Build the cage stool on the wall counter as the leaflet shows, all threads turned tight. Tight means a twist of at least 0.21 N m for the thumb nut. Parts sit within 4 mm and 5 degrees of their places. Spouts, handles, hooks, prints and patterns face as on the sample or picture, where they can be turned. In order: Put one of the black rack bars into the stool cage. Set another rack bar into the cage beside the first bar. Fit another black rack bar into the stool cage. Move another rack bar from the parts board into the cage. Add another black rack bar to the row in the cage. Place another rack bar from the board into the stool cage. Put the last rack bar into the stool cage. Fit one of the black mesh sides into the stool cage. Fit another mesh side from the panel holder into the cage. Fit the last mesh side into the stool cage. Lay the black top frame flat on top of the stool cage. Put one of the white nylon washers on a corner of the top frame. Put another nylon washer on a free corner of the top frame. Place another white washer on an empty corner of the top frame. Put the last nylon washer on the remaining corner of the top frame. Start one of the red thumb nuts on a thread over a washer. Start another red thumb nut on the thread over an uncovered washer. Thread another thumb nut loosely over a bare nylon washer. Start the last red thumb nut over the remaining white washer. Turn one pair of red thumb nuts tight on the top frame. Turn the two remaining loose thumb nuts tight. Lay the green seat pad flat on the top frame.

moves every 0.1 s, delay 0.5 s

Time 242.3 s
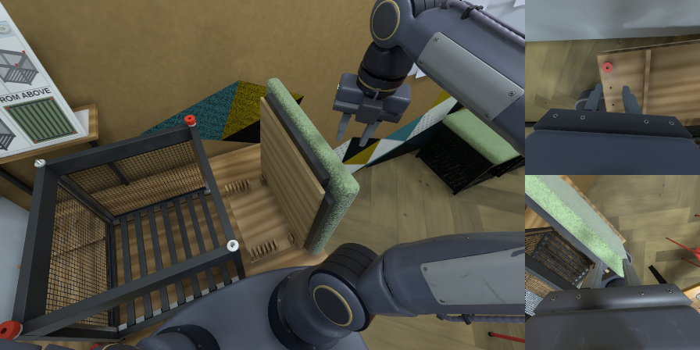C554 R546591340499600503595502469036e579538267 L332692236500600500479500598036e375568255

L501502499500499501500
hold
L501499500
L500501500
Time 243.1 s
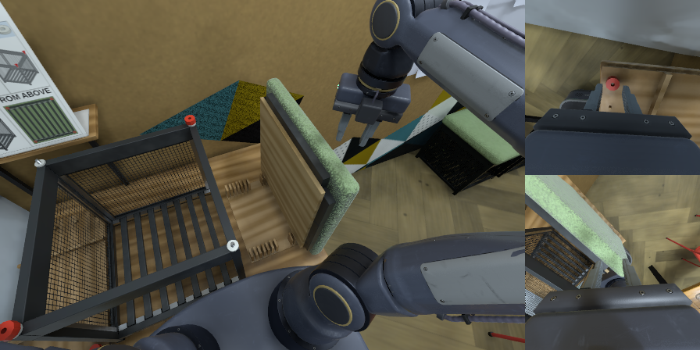C554 R546591340499600503595502469036e579538267 L330708232500600500463500593036e367584252

L500510499
hold
L501499500
hold
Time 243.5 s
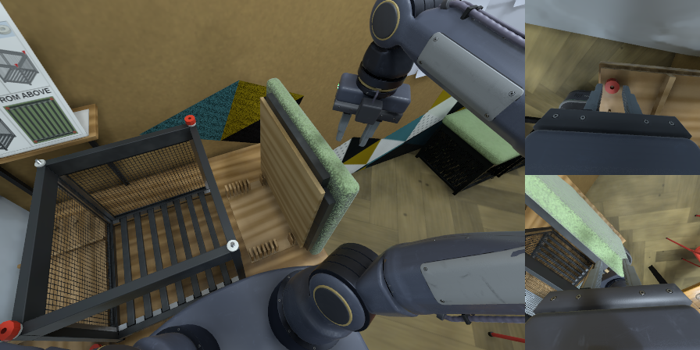C554 R546591340499600503595502469036e579538267 L330713232500600500463500593036e366586252

L501499500500500500488
hold
hold
hold
hold
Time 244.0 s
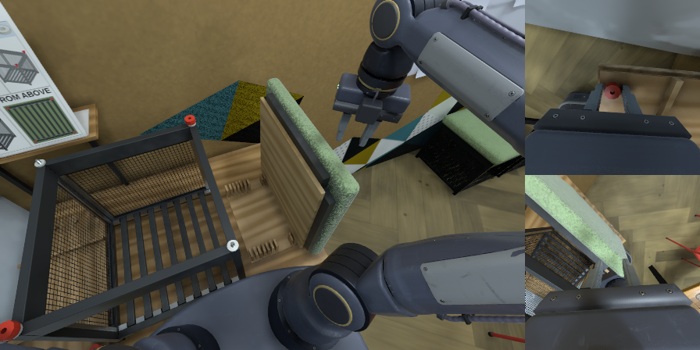C554 R546591340499600503595502469036e579538267 L330716232500600500463500593036e365590252

L501499499500500500494
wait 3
L501487500
L502473501
L504457501e513466507
L506449501e518460508
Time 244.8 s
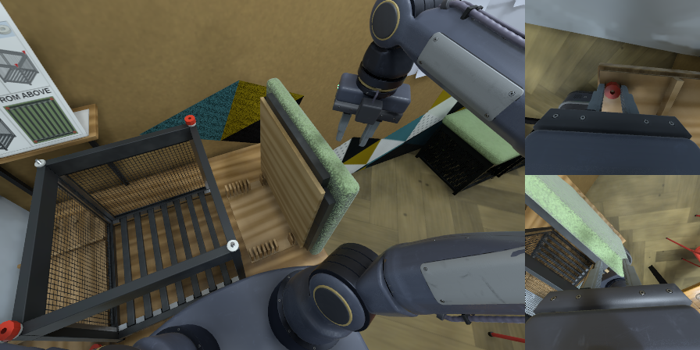C554 R546591340499600503595502469036e579538267 L330716232500600500463500593029e365590252

L508444503
L511444504
L512445504
L512445505
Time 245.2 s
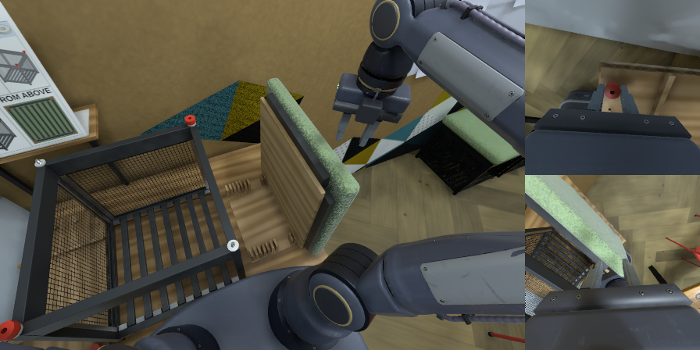C554 R546591340499600503595502469036e579538267 L330709232500600500463500593029e366586252

L512444505
L512445505
L512445504
L512444504
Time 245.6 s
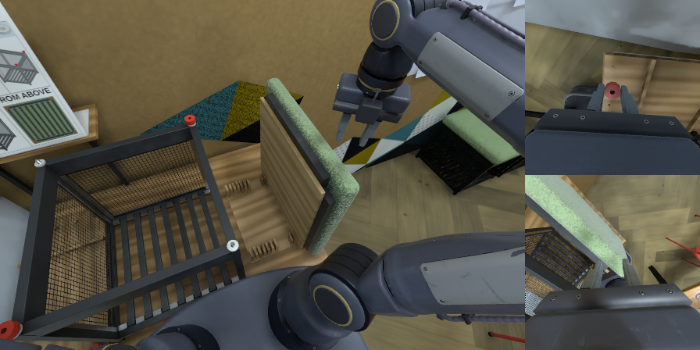C554 R546591340499600503595502469036e579538267 L334686234499600500463500593029e376567255

L512444505
L512444505
L513445506500501500500
L514446507
